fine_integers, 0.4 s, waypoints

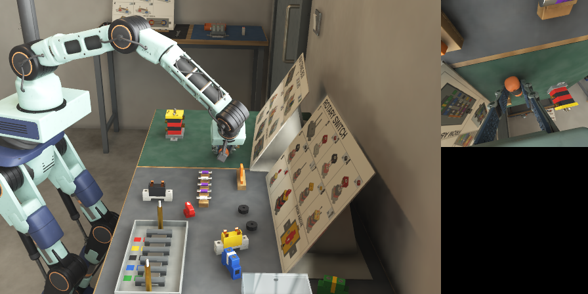R 598 123 27, -27 66 -70, -93 -38 0, 32. Base. Camera 956 -1118 681, -25 86 -45, 96 30 2
59779,12334,2674,-21231,14289,8914,3233,0,0,0

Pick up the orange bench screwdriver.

59763,12274,7210,-21812,13986,8667,0,0,-5,0
